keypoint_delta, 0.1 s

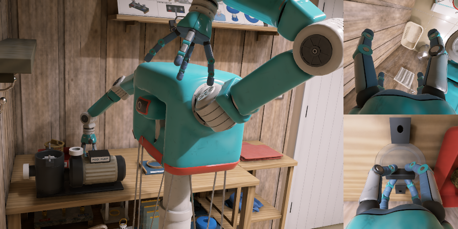R -409 677 1732, 1 100 -1, -90 2 43, 25, tips 0 -19 124, 21 0 123, 0 20 124, -21 0 123. L 22 76 742, -31 91 -29, 7 32 94, 126, tips 0 73 123, 73 0 123, 0 -73 123, -73 0 123. Base. Camera 709, 2 23 97, 100 -6 0

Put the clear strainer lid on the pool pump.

R500500500493500503507500497t500502499i494500500m500496500r505500500 B500500500
